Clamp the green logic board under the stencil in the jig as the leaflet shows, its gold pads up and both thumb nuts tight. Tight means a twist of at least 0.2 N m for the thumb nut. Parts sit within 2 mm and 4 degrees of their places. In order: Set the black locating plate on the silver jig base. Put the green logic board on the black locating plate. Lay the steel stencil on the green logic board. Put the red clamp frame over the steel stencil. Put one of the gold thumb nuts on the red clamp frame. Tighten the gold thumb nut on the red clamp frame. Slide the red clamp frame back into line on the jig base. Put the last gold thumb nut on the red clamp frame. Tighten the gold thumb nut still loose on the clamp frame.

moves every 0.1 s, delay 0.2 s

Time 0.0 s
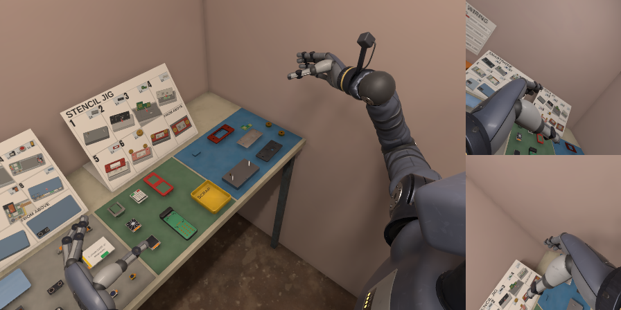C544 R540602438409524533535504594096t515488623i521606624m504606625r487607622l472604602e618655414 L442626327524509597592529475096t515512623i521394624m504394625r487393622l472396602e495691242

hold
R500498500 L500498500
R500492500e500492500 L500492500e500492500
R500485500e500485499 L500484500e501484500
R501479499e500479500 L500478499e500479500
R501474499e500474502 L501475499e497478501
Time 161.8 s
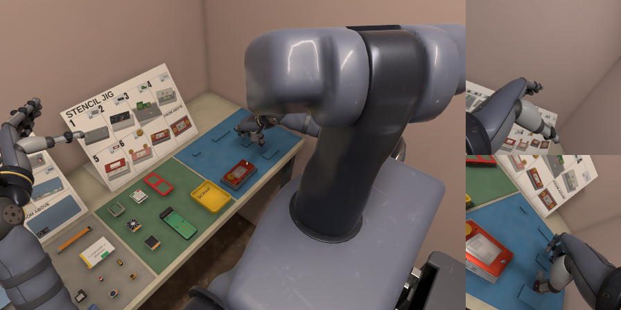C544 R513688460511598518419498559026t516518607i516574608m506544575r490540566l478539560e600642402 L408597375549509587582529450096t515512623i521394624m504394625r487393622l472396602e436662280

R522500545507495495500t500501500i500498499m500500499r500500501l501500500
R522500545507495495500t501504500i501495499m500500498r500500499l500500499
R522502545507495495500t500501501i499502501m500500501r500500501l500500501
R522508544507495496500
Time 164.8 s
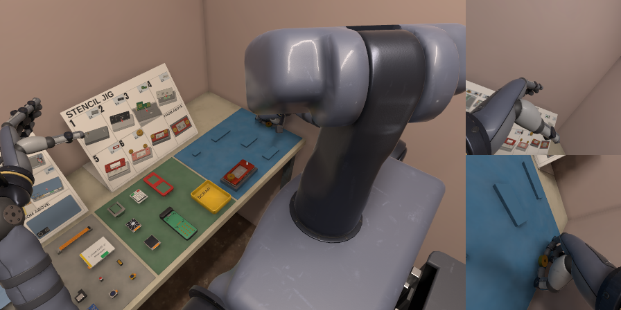C544 R536706505518591537410500545015t517524606i518565608m507544574r490540565l478539559e586640412 L408597375549509587582529450096t515512623i521394624m504394625r487393622l472396602e436662279

Rt501500500i500499500
Rt501502499i501497498m500500499r500501499l500500499
Rt500505498i501494497m500500497r500500497l500500497
Rt500506498i501493497
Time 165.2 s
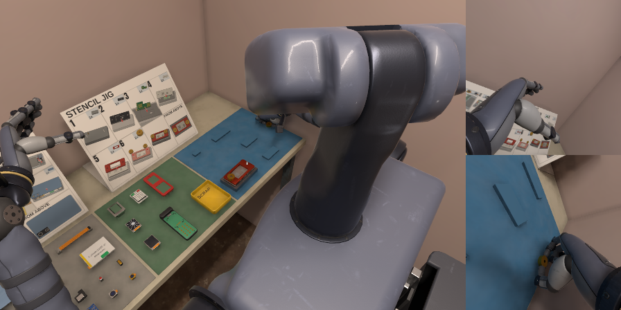C544 R536706505518591537410500545012t517527607i518564608m506543574r490540566l479539559e586640412 L408597375549509587582529450096t515512623i521394624m504394625r487393622l472396602e436662279

Rt500507498i501492497m500500497r500500497l501500497
Rm500500497r500500497l501501497
Rm500500497r500500497
Rm500500497r500500497l500500498
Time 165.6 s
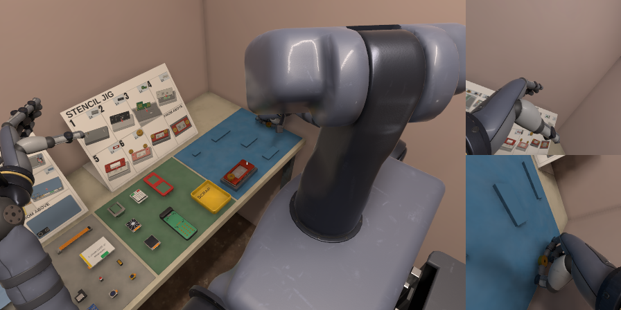C544 R536706505518591537410500545010t518528606i518563608m506543571r490540563l479539556e586640412 L408597375549509587582529450096t515512623i521394624m504394625r487393622l472396602e436662279

Rm500500497r500500497l500500498
R500497500
R500492500m500500497r500501498l500501498
R500484500500499500500
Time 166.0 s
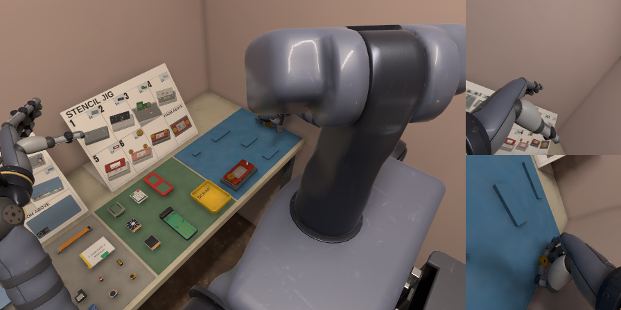C544 R536706505518591537410500545010t517529606i518563608m506543567r490540559l479540553e586640412 L408597375549509587582529450096t515512623i521394624m504394625r487393622l472396602e436662279

R500475499
R497466492m500501499r499501499l500501499
R494462483499499500500
R488474469499498500500
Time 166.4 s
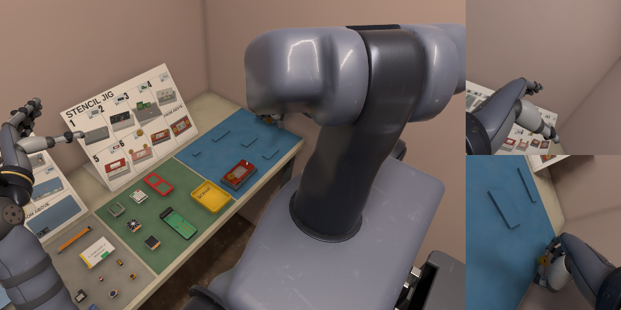C544 R536700505518591537410500544010t518529606i518564608m506543564r491541558l479540551e589637413 L408597375549509587582529450096t515512623i521394624m504394625r487393622l472396602e436662279

R482490456500498500500m500501499r500501499e523491490
R480499451500498500500e519497488
R480500451499498500500e514501488
R480500451499498500500e510506488
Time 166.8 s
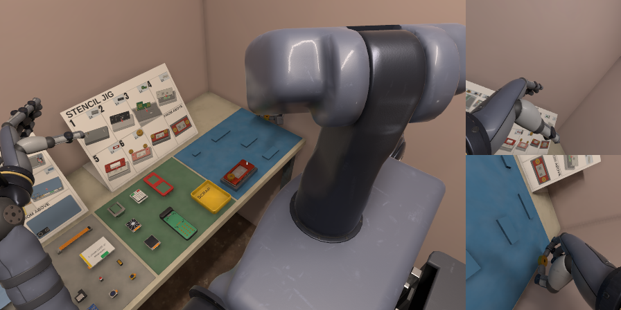C544 R530689492517591537409500542010t518529606i518564608m506545563r490542557l478541551e600630410 L409597375549509586582529450096t515512623i521394624m504394625r487393622l472396602e436662279

R481500451
R481500452500498500500
R480501452
R480504452499498500500
